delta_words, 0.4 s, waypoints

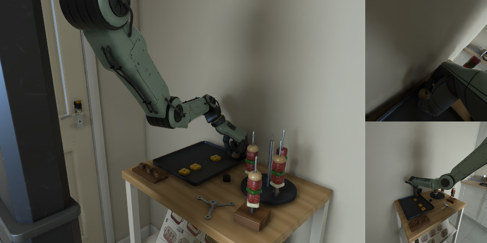R 227 554 1215, 7 99 16, 91 0 -41, 17, tips 19 30 148, 20 80 150, 8 53 79, -14 49 71. Base. Camera 584, 0 32 95, 100 1 0

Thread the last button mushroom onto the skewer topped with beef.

R right 24 up 65 near 36 tipnear 2 ccw 3 tipleft 1 close 15t501511498i501490498m500501496r500501497 B500500500
